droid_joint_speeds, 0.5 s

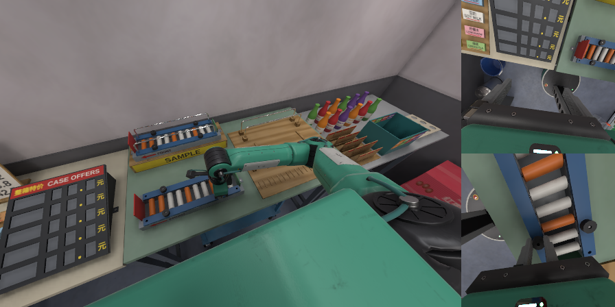R joints 52 34 -75 126 -120 101 5, 398 -90 900, 1 1 -100, 98 -18 1, 23. L joints 19 104 -1 132 112 -94 41, 352 415 1172, 0 0 -100, 0 -100 0, 110. Torso joints 690. Base. Head -22 50. Camera 126 -25 1476, 59 -24 -77, -37 -93 0

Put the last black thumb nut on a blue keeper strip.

[0.01, 0.00, -0.01, 0.00, 0.00, -0.01, 1.98, 0.87, 0.02, 0.00, -0.01, 0.00, 0.00, 0.00, 0.00, 0.00, 0.000, 0.000, 0.000, 0.000, 0.00, 0.00]
